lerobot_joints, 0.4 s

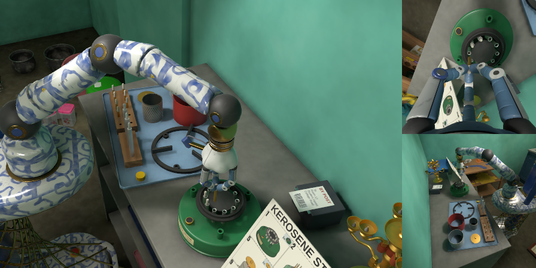R joints 6 48 -49 66 34 80 -70, 539 -293 222, -1 0 -100, 94 33 -1, 2, tips 0 -9 146, 9 5 146, -7 4 146. Torso joints 572. Base. Camera 284 -960 1052, 22 70 -68, 96 -26 4
{"j1.pos": 6.2, "j2.pos": 47.8, "j3.pos": -49.0, "j4.pos": 66.3, "j5.pos": 34.2, "j6.pos": 80.3, "j7.pos": -70.1, "grip.pos": 1, "thumb_x.pos": 0.0, "thumb_y.pos": -8.9, "thumb_z.pos": 145.6, "index_x.pos": 8.5, "index_y.pos": 4.8, "index_z.pos": 145.7, "middle_x.pos": -7.3, "middle_y.pos": 4.1, "middle_z.pos": 145.8, "t1.pos": 572.0, "forward.pos": 0.0, "left.pos": 0.0, "turn_left.pos": 0.0}

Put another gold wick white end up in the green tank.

{"j1.pos": 6.0, "j2.pos": 48.3, "j3.pos": -48.7, "j4.pos": 67.6, "j5.pos": 34.5, "j6.pos": 78.3, "j7.pos": -70.0, "grip.pos": 0, "thumb_x.pos": 0.0, "thumb_y.pos": 2.1, "thumb_z.pos": 139.5, "index_x.pos": -6.4, "index_y.pos": -3.3, "index_z.pos": 136.7, "middle_x.pos": 6.8, "middle_y.pos": -4.0, "middle_z.pos": 136.7, "t1.pos": 572.0, "forward.pos": 0.0, "left.pos": 0.0, "turn_left.pos": 0.0}
